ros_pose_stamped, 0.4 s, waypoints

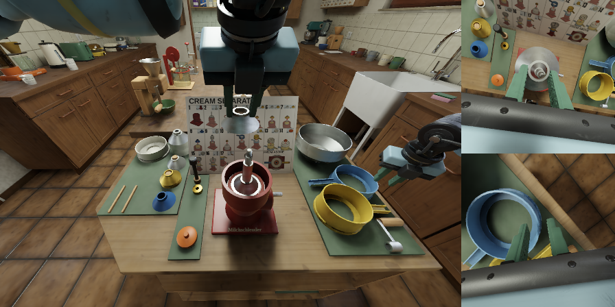R 522 -503 890, 15 -10 -98, -50 -86 1, 28. L 475 -20 1158, 39 1 -92, 2 -100 0, 32. Base. Head 0 42. Camera 208 0 1288, 74 0 -67, 0 -100 0
right_pose: {position: {x: 0.5224, y: -0.5027, z: 0.8904}, orientation: {x: 0.961, y: -0.260, z: 0.086, w: 0.027}}
right_gripper: {position: 0.0283}
left_pose: {position: {x: 0.4747, y: -0.0202, z: 1.1585}, orientation: {x: -0.980, y: -0.007, z: -0.198, w: 0.003}}
left_gripper: {position: 0.0321}
base: {forward: 0.0000, left: 0.0000, turn_left: 0.000}
head: {pan: -0.001, tilt: 0.731}

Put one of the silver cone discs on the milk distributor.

right_pose: {position: {x: 0.5225, y: -0.5027, z: 0.8906}, orientation: {x: 0.961, y: -0.260, z: 0.086, w: 0.027}}
left_pose: {position: {x: 0.4583, y: -0.0423, z: 1.0994}, orientation: {x: -0.980, y: -0.007, z: -0.199, w: 0.005}}
left_gripper: {position: 0.0262}
